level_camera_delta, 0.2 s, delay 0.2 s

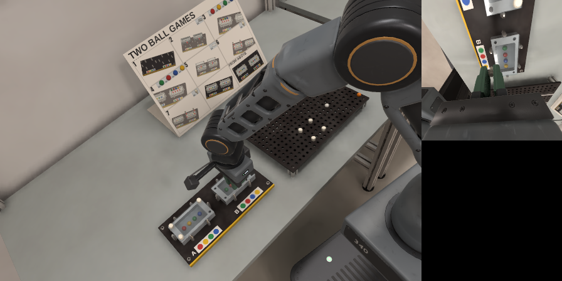R -71 682 399, 1 100 1, -67 0 75, 10. Base. Camera 751, -15 78 60, 98 19 0

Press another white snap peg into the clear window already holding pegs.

R430517457500500501490 B500500500
